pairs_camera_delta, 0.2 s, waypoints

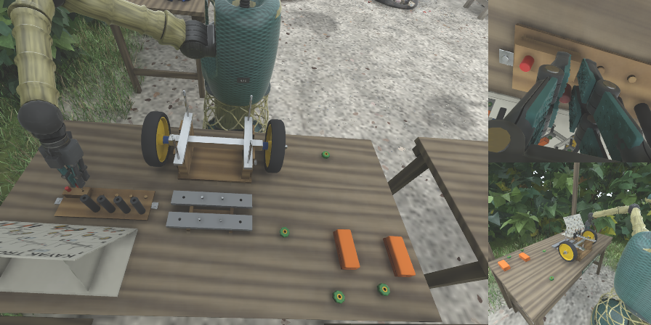R -537 52 747, -8 72 69, 100 6 5, 11. Base. Camera 768, 8 -57 -82

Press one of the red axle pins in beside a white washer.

position x=+24 y=-18 z=-26 rotation rx=+0.5 ry=+1.5 rz=+2.1 grip=-11 | base forward=+0 left=+0 turn_left=+0.0
